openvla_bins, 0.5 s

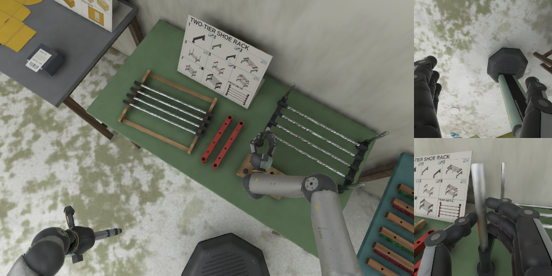R 249 -7 1166, 21 -94 28, 98 19 -9, 11, tips 0 -17 144, 23 12 146, 0 12 147, -23 12 147. L -352 311 834, 1 29 96, 96 -26 7, 126, tips 0 76 145, 23 -74 147, 0 -74 147, -23 -74 147. Base. Camera 1260, -1 -29 -96

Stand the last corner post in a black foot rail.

128 128 128 128 128 128 46 128 119 129 128 135 128 128 136 128 128 136 128 128 128 128 128 128 128 255 128 128 128 128 128 128 128 128 128 128 128 128 128 128 128
